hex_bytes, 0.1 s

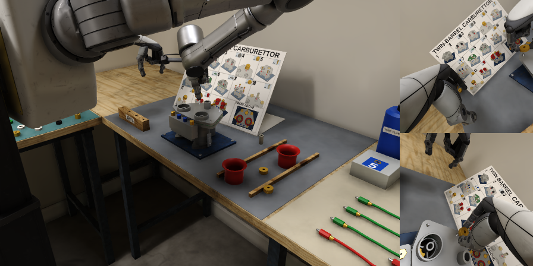R -11 393 1090, 13 99 6, 7 -6 100, 9, tips 16 32 134, 17 67 135, 7 49 67, -11 46 60. L -183 355 1233, 0 100 0, -83 0 -56, 36, tips 13 -15 134, 16 -87 135, 7 -47 80, -11 -43 71. Base. Camera 537, -1 45 89, 100 2 0

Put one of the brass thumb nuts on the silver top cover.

8007FC80A800800800FFB8007CD8137FA831818800800800800800800800800800800800800A5A800800800800800800800800800800800800800800800
